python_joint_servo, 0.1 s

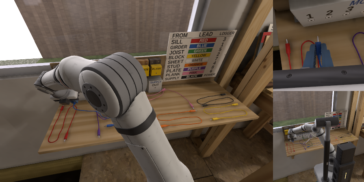R joints -47 25 91 -31 49 68, 545 399 64, 49 -3 -87, -6 -100 0, 11. Torso joints 270. Base. Head -9 38. Camera 9 137 514, 78 -12 -61, -15 -99 0
arm.servo_j([-0.825, 0.436, 1.588, -0.535, 0.850, 1.189])
arm.gripper.move(0.011)
torso.move(0.270)
base.move(0.000, 0.000, 0.000)
head.move(-0.152, 0.660)

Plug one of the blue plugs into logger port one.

arm.servo_j([-0.790, 0.484, 1.546, -0.504, 0.790, 1.084])
arm.gripper.move(0.000)
